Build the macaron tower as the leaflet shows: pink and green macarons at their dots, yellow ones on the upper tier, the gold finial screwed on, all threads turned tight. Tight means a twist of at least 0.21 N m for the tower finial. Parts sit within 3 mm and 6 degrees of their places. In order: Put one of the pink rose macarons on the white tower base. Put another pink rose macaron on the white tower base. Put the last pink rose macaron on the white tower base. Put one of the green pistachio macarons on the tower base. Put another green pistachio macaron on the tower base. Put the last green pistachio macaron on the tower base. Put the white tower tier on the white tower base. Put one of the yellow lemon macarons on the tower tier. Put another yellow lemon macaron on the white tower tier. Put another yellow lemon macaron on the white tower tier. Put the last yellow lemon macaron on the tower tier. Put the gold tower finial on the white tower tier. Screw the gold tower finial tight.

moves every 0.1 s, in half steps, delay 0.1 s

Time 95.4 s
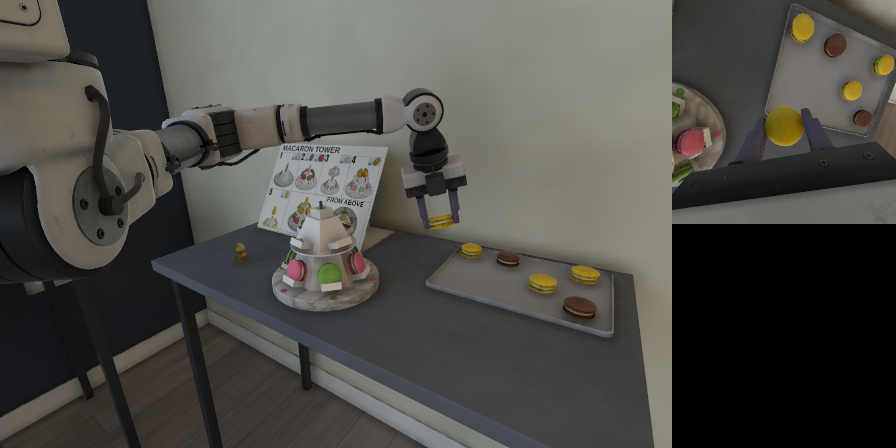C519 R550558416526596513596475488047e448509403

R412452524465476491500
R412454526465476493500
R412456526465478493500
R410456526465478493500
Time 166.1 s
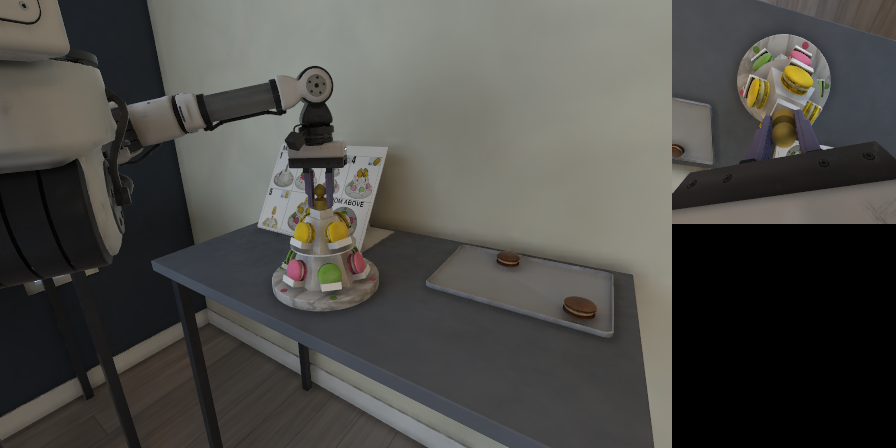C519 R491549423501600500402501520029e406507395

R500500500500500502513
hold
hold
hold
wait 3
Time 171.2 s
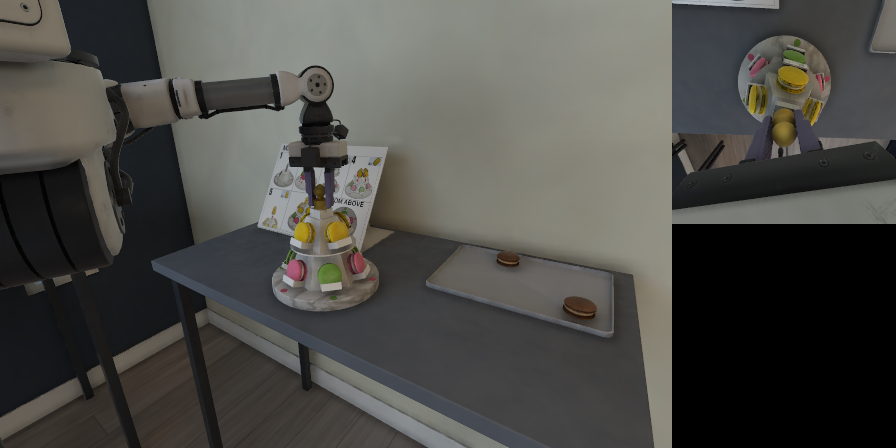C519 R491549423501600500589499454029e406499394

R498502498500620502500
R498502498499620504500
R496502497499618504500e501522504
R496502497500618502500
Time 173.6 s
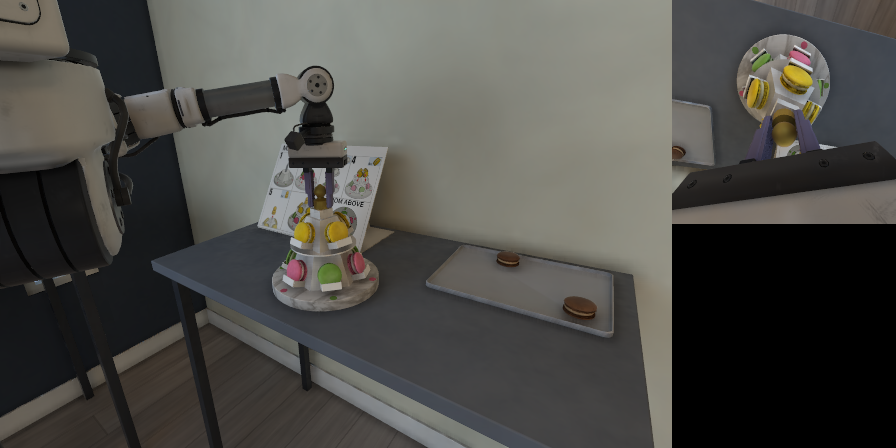C519 R491549423500600500403500522029e406503395

hold
hold
R500500500500510500500
R500500500500516500500
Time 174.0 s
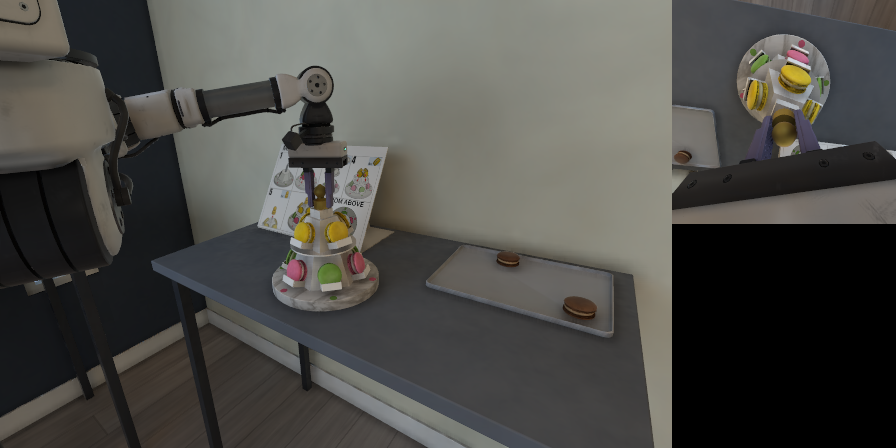C519 R491549423500600500404500527029e406504395

R500500500500514502500
hold
hold
R500500500500508500500
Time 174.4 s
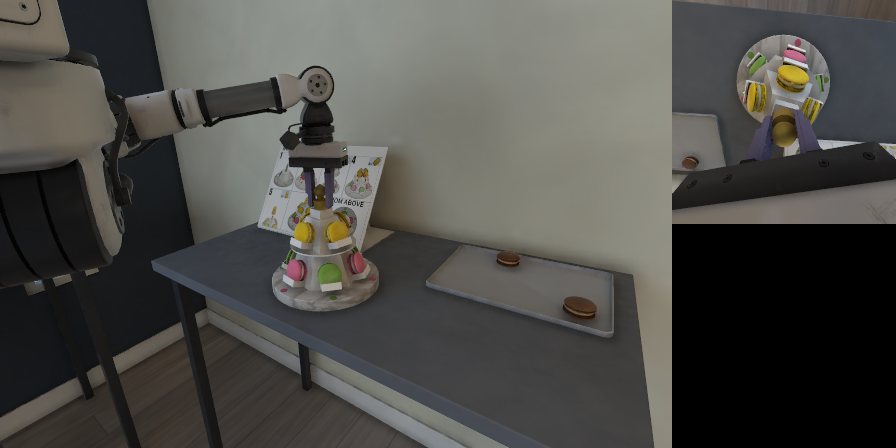C519 R491549423500600500406500534028e406504395

R500500500500516500500
hold
hold
hold
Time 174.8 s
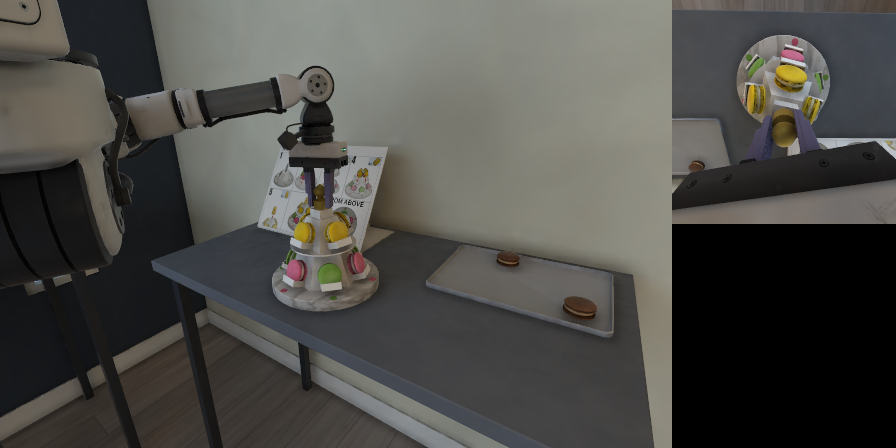C519 R491549423500600500408500540028e406504395

R500500500500502500528
hold
hold
hold
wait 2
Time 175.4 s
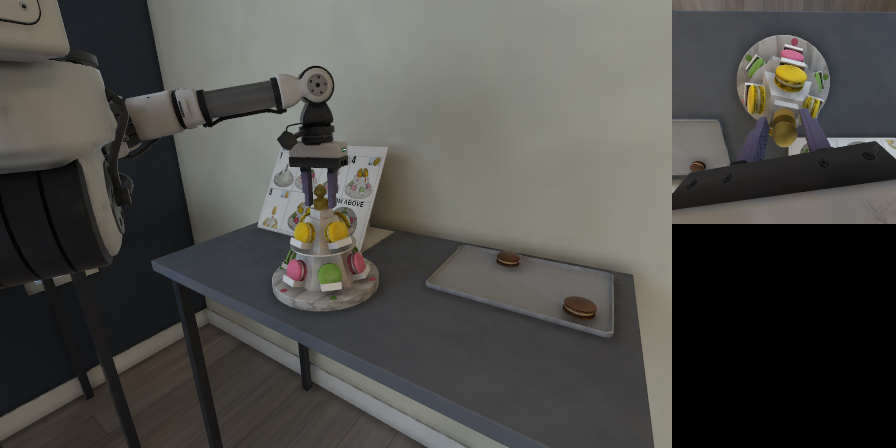C519 R491549423500600500409500540050e406504395

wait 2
R500498500
R500494500
R500484500
R500472500
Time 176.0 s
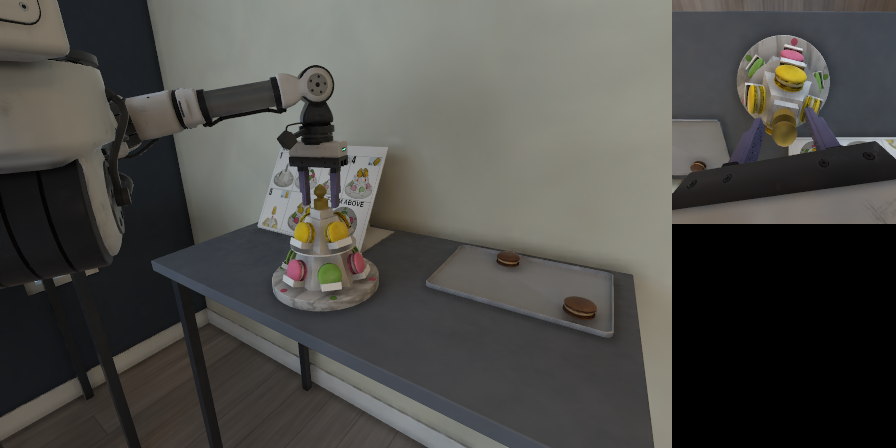C519 R491549423500600500409500541056e406504395

R500454500
R498434498e502442488
R496420491505500497500e492426478
R490414478516500493500e472430466
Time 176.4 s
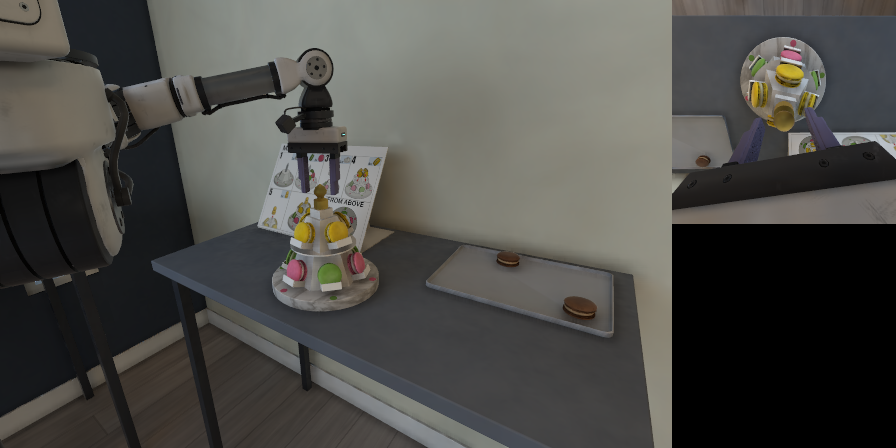C519 R491540423500600500409500541056e407498394

R486422467522500490500
R483440462525500488500
R484460466520500492500
R487474473513500494500
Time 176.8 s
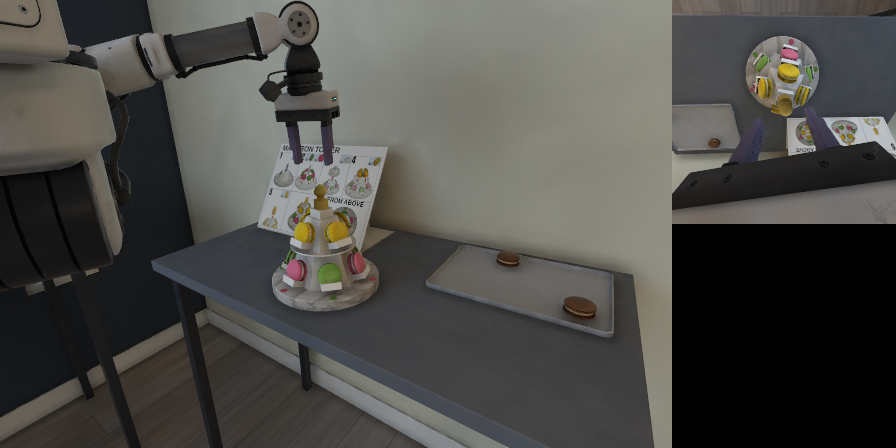C519 R488525417506599513409500541056e400487387

R493484482
hold
hold
hold
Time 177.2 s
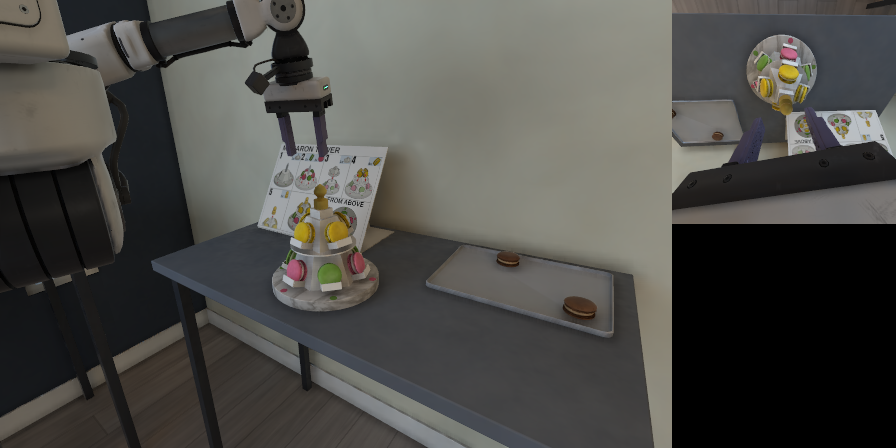C519 R486521413508598519409500541056e396485384

hold
hold
hold
hold
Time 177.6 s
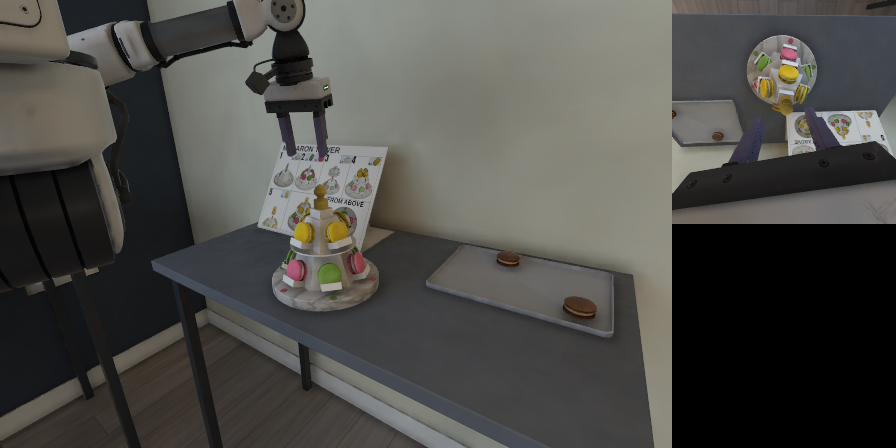C519 R486521413508598519409500541056e396485384

hold
hold
hold
hold
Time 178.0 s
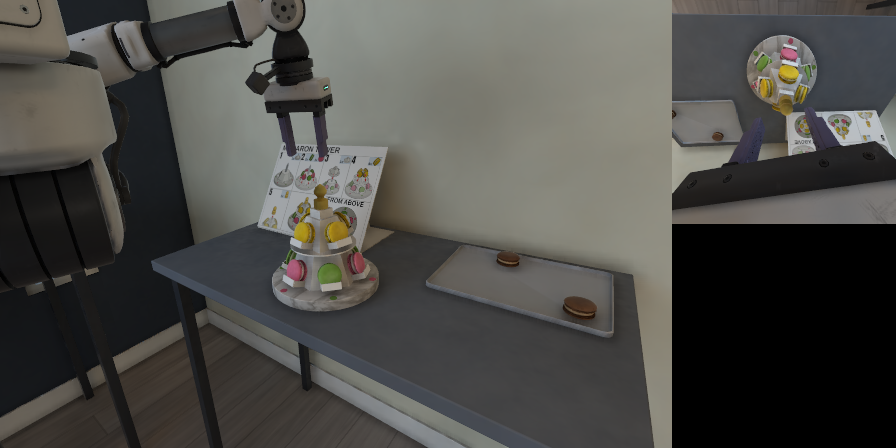C519 R486521413508598519409500541056e396485384

done
